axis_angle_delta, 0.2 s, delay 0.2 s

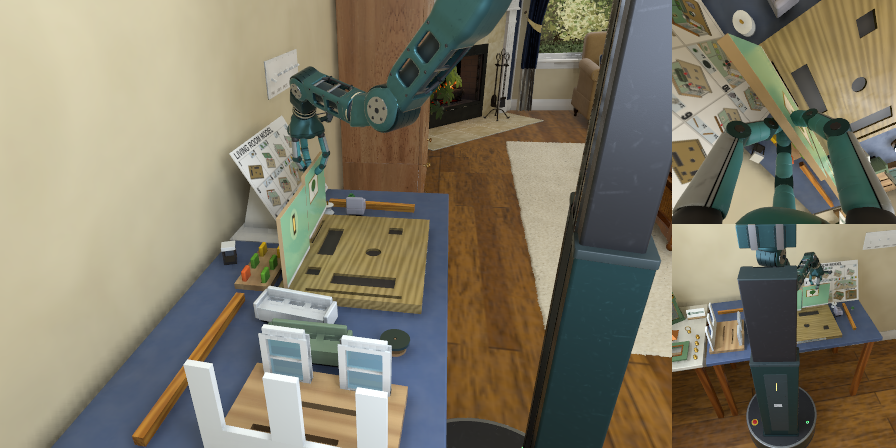R 556 -256 211, -4 -1 -100, -65 76 2, 3, tips 0 -6 151, 15 9 153, -6 3 151. Base. Camera 13 805 631, 37 -82 -44, -92 -39 -5

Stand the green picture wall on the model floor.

position: -0.2 0.4 -0.7; rotation: 0.43 0.90 0.06 0.5; gripper: 1.7; thumb: 0.0 1.9 -1.3; index: -3.0 -1.8 -2.2; middle: 2.4 -1.4 -1.9
base: 0.0 0.0 0.0
